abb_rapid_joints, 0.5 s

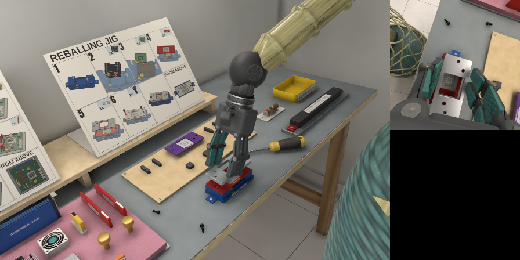R joints 137 38 47 132 127 39 -33, 518 -27 72, -5 40 -92, 99 13 0, 55. Torso joints 464. Camera 32 380 570, 70 -48 -53, -60 -79 -9
MoveAbsJ [137.0,37.6,46.7,131.8,127.0,39.2,-32.8], vmax, fine, tool0;
g_MoveTo 55.1;
Set_torso [464.0];

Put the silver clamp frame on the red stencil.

MoveAbsJ [136.5,36.7,46.4,132.6,126.0,37.7,-31.5], vmax, fine, tool0;
g_MoveTo 44.8;
